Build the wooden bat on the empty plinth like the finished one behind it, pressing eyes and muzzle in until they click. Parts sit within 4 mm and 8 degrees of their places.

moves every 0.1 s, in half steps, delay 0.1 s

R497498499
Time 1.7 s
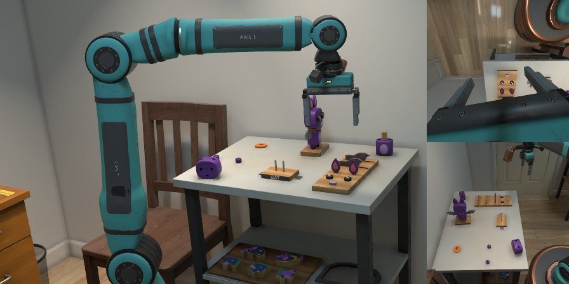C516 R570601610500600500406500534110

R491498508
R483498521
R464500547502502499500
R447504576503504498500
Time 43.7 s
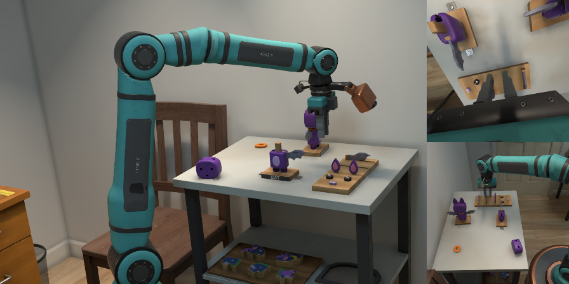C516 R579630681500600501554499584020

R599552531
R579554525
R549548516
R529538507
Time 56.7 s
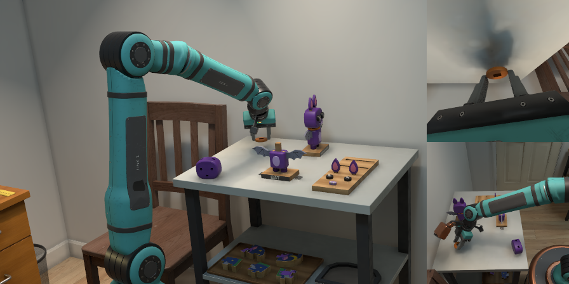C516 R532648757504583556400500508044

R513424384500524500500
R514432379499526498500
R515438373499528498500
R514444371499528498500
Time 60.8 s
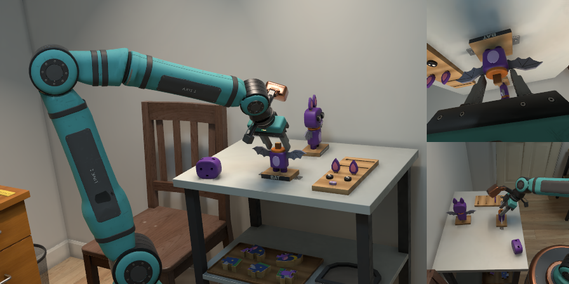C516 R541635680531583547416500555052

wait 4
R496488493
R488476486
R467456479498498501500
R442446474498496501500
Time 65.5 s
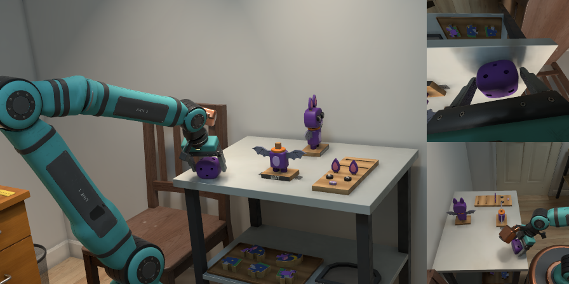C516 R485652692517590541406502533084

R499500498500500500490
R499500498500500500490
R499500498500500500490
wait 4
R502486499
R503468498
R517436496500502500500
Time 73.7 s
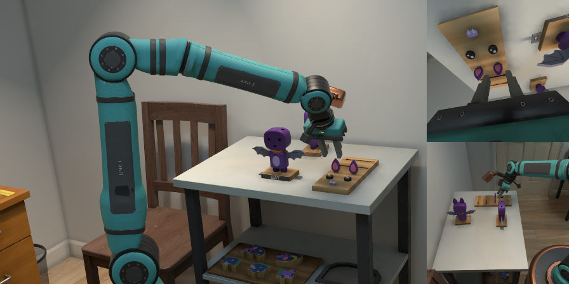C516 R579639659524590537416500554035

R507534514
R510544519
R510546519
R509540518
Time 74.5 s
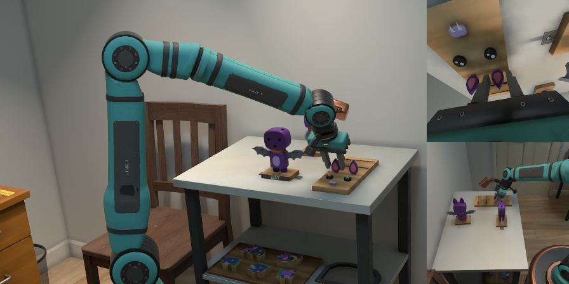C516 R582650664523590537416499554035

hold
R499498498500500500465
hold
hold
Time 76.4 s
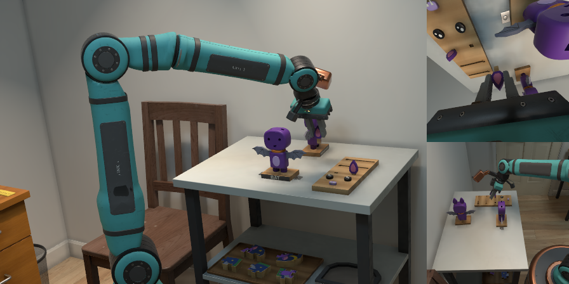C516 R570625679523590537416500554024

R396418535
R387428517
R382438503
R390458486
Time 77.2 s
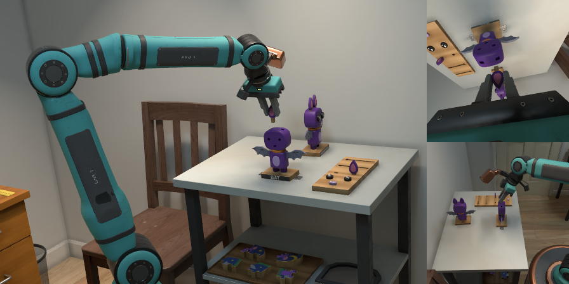C516 R537609682524589538416500554024

hold
hold
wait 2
R499500498
R497504499499498498500
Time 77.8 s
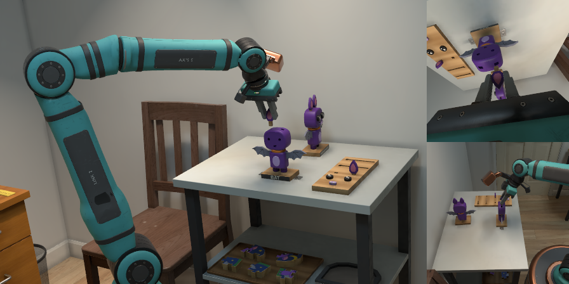C516 R536611681524590537416500554024

R494508499
R494510499
R494510499499500498500
R497510499
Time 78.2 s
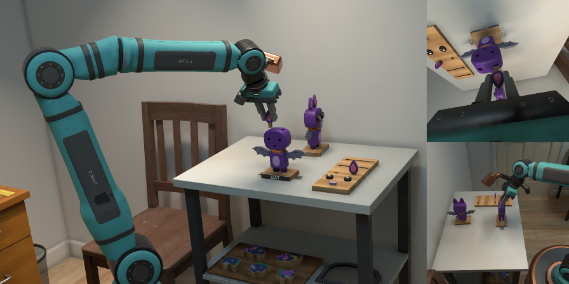C516 R536612681524590537416500554024

R500510500
R499510498
R499512498
R499510498
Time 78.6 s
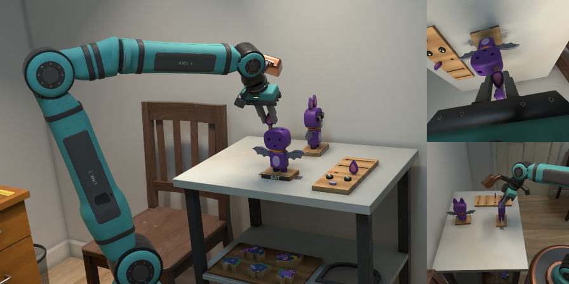C516 R536615682524590537416501554024

R499510498
R499508498
R499504498
hold
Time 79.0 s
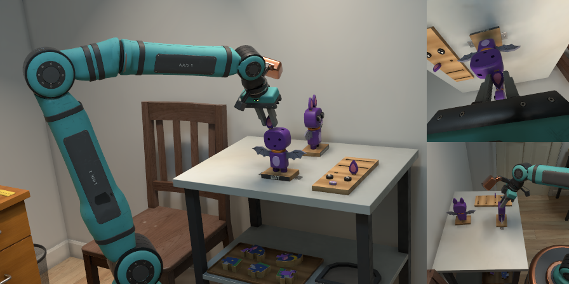C516 R536617682524590537416501554024

hold
R499498498500500500510
R499498498500500500505
hold
hold
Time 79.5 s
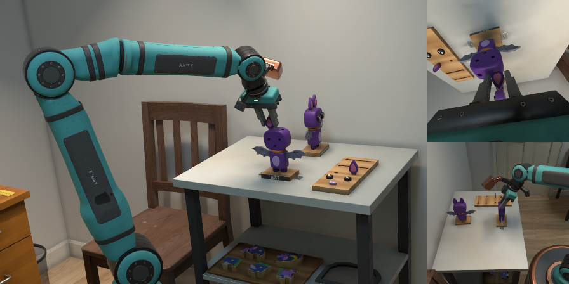C516 R536617682524590537416501554029

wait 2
R496486493
R491472487
R483446478
R482428466
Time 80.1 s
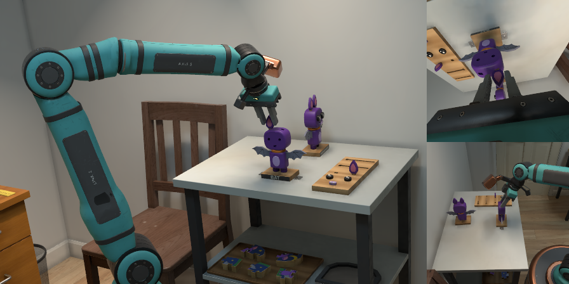C516 R535614680524590537416501554029

R501426451502500499500
R529440435
R565476428
R590510429502500499500
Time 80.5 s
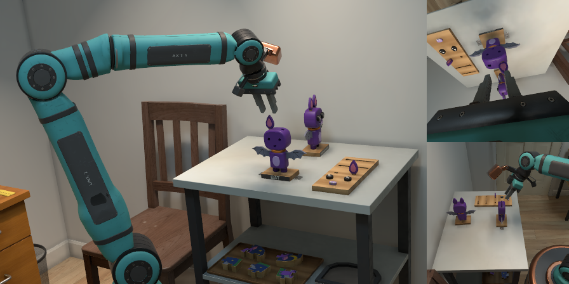C516 R536603672525589537416501554029

R605538434503500498500
R608552439503500498505
R609558443503502498500
R607564449503502498500
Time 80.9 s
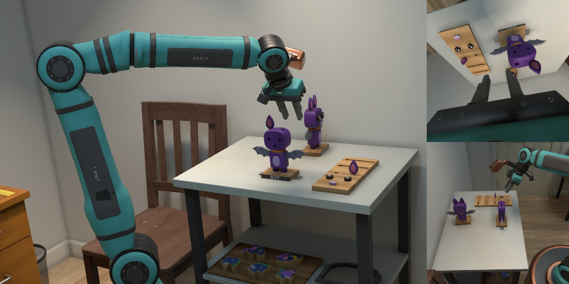C516 R554609661525588539415500553034

R606568454503502498500
R604572458503500498500
R602576462503500498500
R597578470503500498500
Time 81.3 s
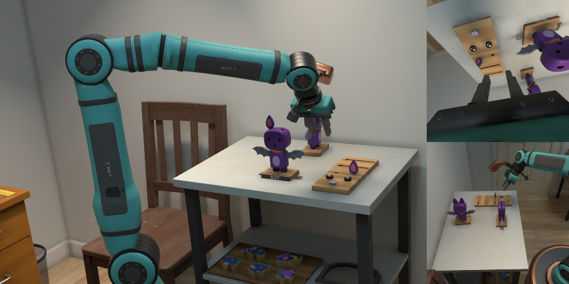C516 R573621653526587541416500554034

R585576480
R570570490
R547556498501500497500
R527540504
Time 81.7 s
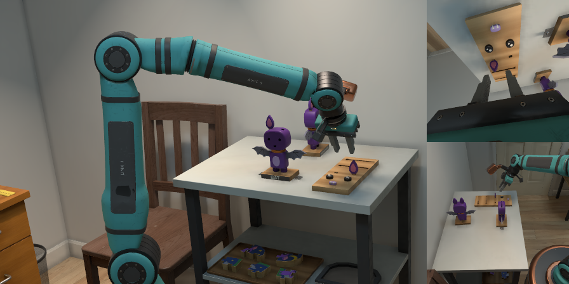C516 R587634650526587542416499554034

R511520505
hold
hold
hold
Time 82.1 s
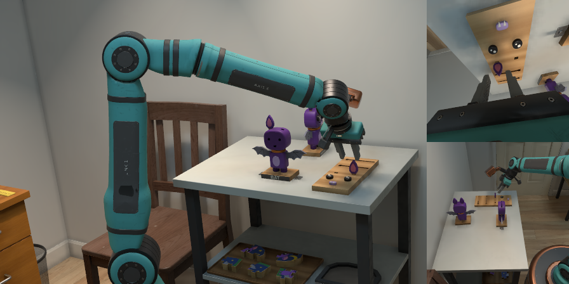C516 R590639651527586542416500554034

R499506503500502500500
R504518509
R509536518
R513546523501500502500
R513546523
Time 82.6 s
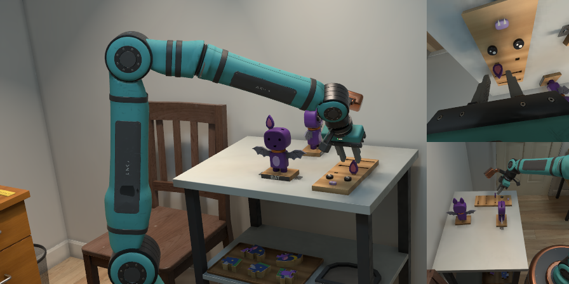C516 R591642653527586542416500555034

R510540519
R507528514
R504518509
R503510505
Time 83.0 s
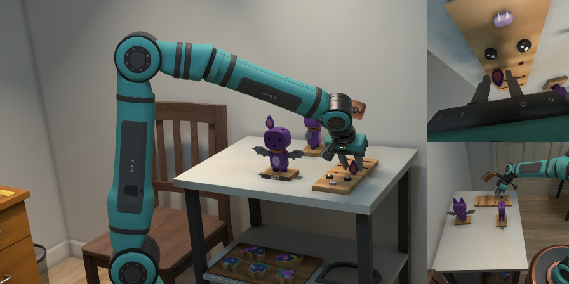C516 R593650656527587543416499554034

R501502502
hold
R497496499499500498466
hold
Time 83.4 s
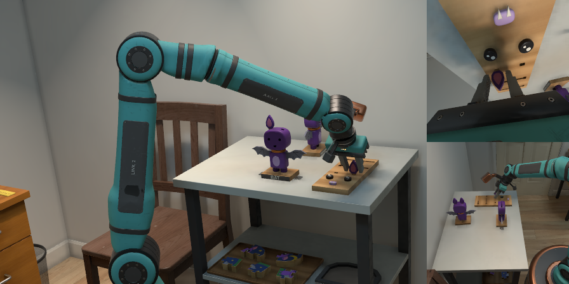C516 R594651657527586543416499554033

hold
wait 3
R497486499
R497474499
R494458499
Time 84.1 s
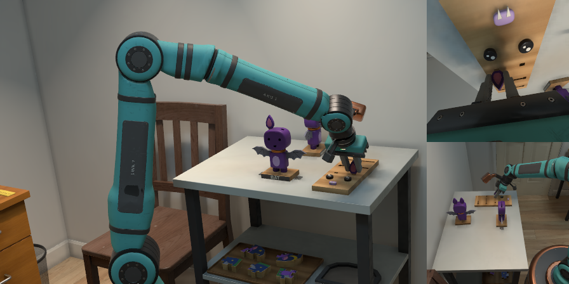C516 R594650657527587542416500555024

R491448501
R472430509
R452412517
R428400526
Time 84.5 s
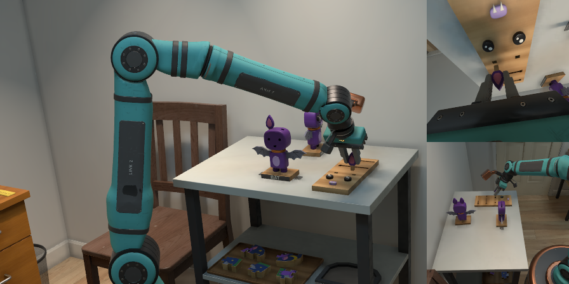C516 R592643657527587542416500555024

R415400532499500498500
R406408535
R401412539
R398418538501500497500
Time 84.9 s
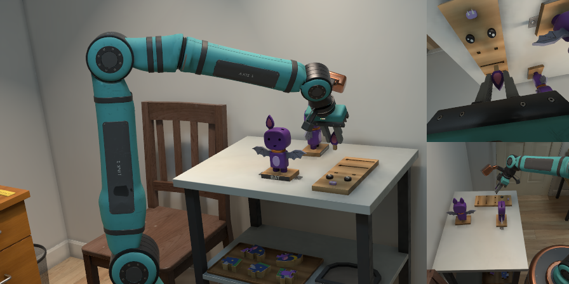C516 R579626663528587541416501555024

R395424540
R390432541
R389440542499498498500
R397456539
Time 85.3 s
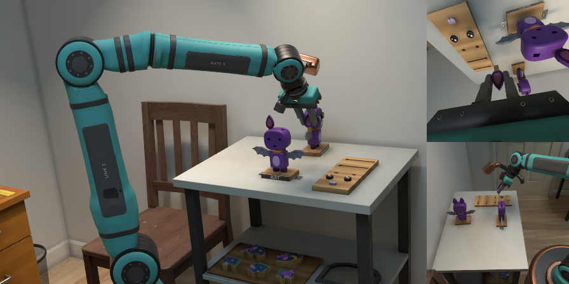C516 R562614669529586541416502555024

R412476534
R438500522
R463514512
R483516504
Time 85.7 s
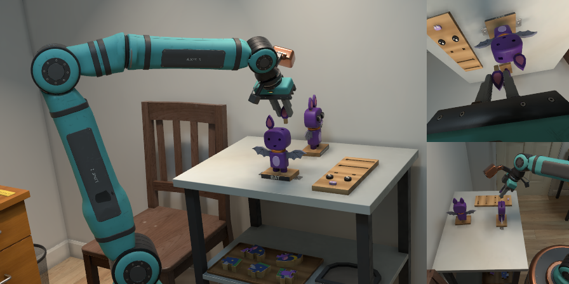C516 R546608676530586541416503554024

hold
hold
hold
hold
R499502498
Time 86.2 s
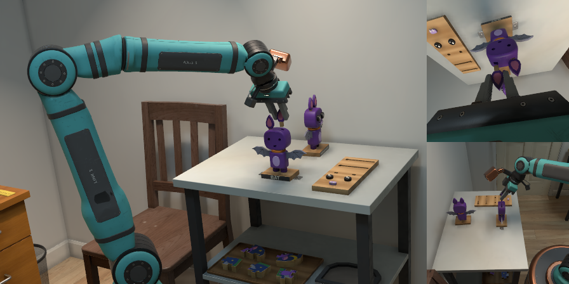C516 R544611676529586541416503554024

R500508500
R500512500
R497512499
R497510499
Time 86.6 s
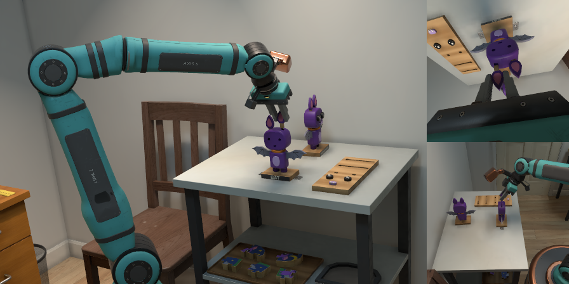C516 R545612677529586541416503554024

R499510498
R499510498
R499510498
R499510498
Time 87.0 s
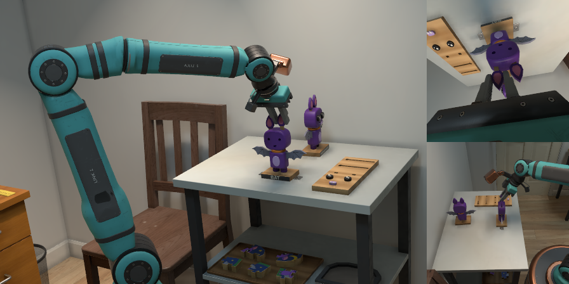C516 R544614677529586541416503554024

R499510498
hold
hold
hold
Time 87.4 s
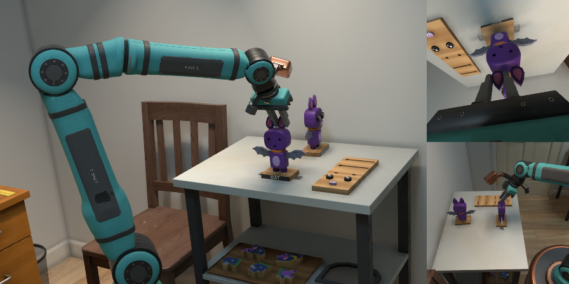C516 R545616677529586541416503554024

R499498498500500500510
R499498498500500500505
hold
hold
hold
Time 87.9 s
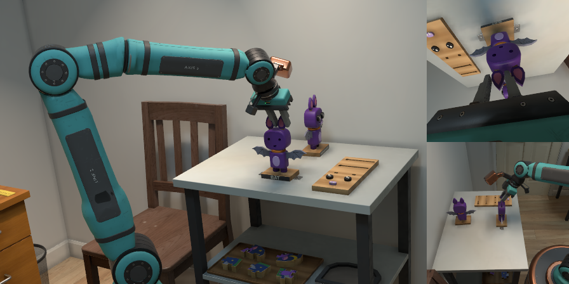C516 R545616677529586541416503554029

hold
hold
R494488494
R490476488
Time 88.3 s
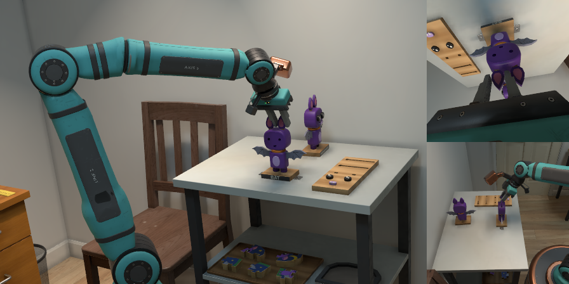C516 R545616677529586541416503554029

R482452476
R481438467
R490434452498500501500
R508450440493500504500
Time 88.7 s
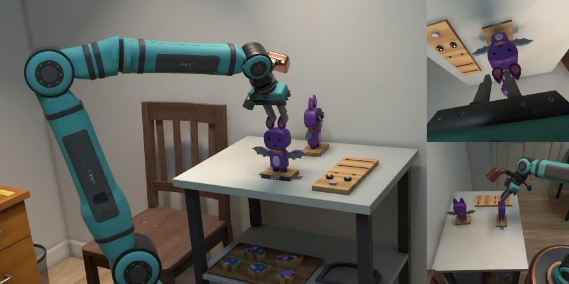C516 R542610674529586541416503554029

R537492433482500512500
R560534434470502520500
R574566437461502528500
R577578442456502531503
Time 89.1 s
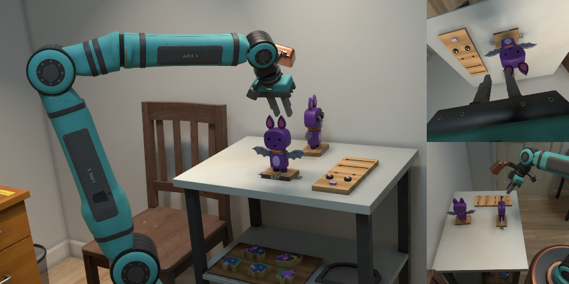C516 R547606663524591534416503554029

R574582445454500532500
R570584447453500531500
R564586448453500531500
R563586449455502530500
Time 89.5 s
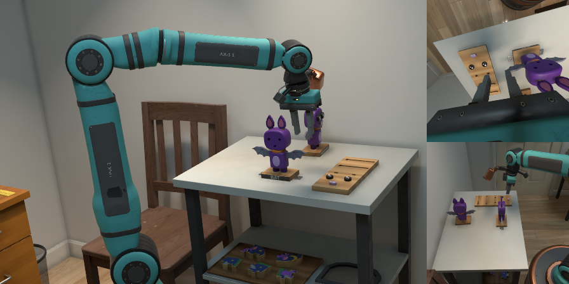C516 R560621654506599509416501554032

R558588450455500530500
R553588453458500527500
R542582458467500522500
R530572466477500515500
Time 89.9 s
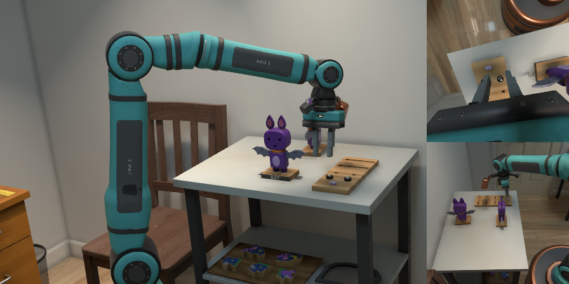C516 R570636645489598482416500554032

R515554476487500509500
R505540485
R500520493
hold
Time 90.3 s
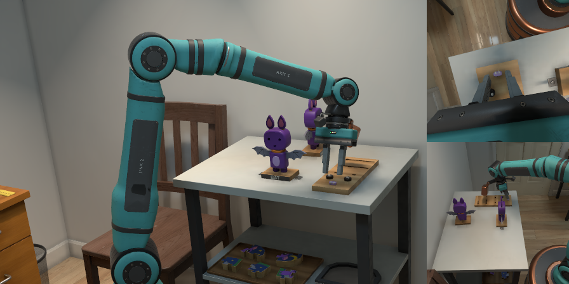C516 R575647641481594472416499554032

hold
hold
R495510496
R492520491
R491526489
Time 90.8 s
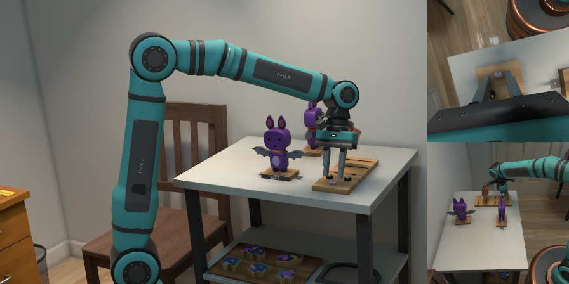C516 R575649640481594472416500554032

R493522490499500498500
R496512493
hold
R497500499500500500500
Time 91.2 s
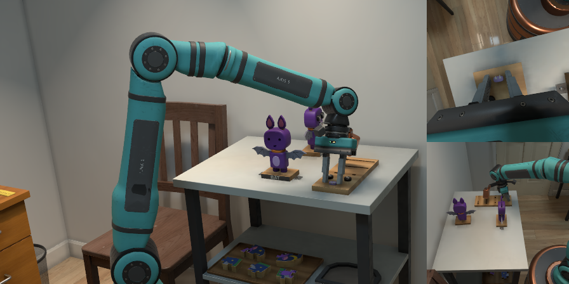C516 R574653639482594471416500554032

R497498499500500500468
hold
hold
hold
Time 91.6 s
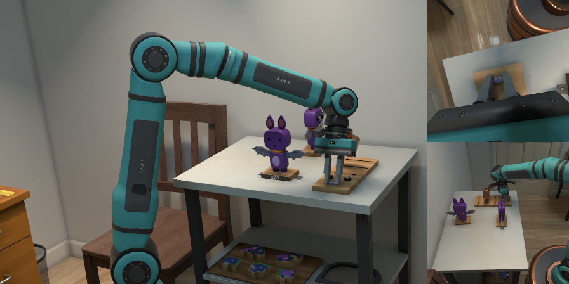C516 R573653639482594471416500554020

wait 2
R499486498
R497474499502500499500
R486458504508498497500
R473450510518498495500
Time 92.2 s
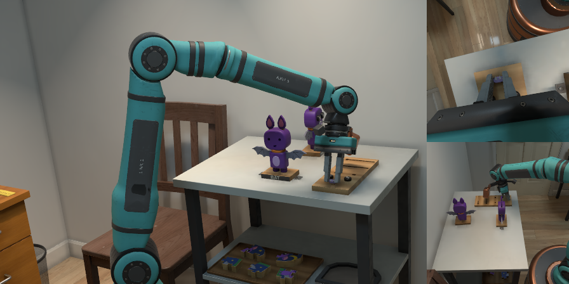C516 R573651639482594472416500554020

R460452519535496491500
R452462525549496491500
R449472528558496490500
R452480529560496489500
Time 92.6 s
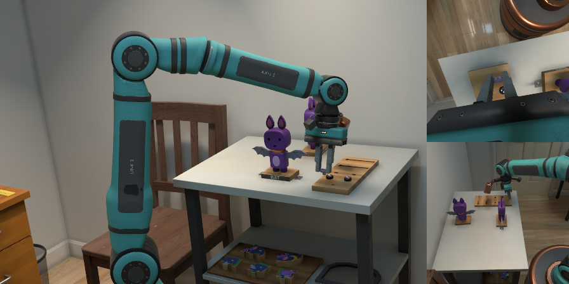C516 R567644642487599491414493551020

R455482530561496487500
R455484530558498483500
R455482530559500480500
R455482530557502477500
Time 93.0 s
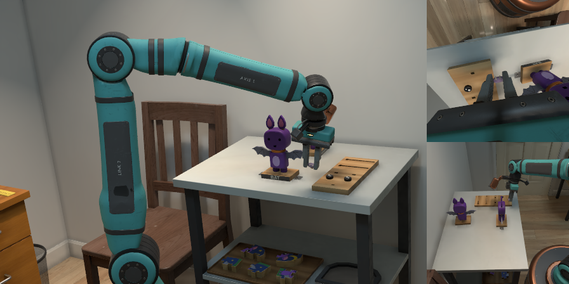C516 R559641647495596526412483545020

R455482530556506473500
R455484530552508470500
R455482530550510467500
R455482530546512465500
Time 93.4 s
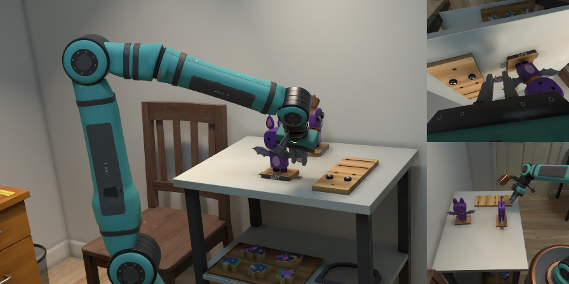C516 R552639653510583555411483542020

R455482530544516461500
R453482531543518460500
R452482532540520459500
R450482533537522459500
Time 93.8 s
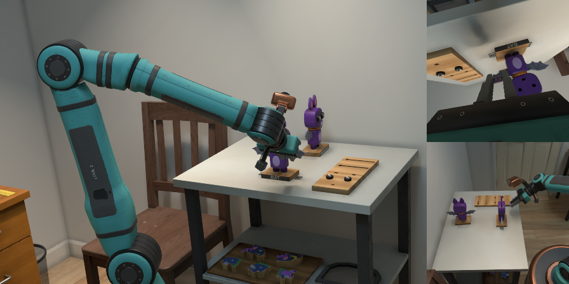C516 R544636658532561573412491546020

R449484538531520460500
R449484546526514466500
R463488546516506477500
R481492541510500489500
